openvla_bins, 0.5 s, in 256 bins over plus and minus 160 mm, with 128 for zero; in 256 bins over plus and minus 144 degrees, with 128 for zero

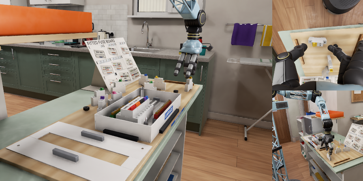R 288 -95 1183, -2 96 28, -53 23 -81, 69, tips 0 -47 176, 30 124 157, 0 45 178, -30 125 157. Camera 352, 2 -96 -29

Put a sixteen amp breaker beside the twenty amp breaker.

127 141 132 128 128 128 85 128 136 128 128 128 128 128 120 128 128 128 128
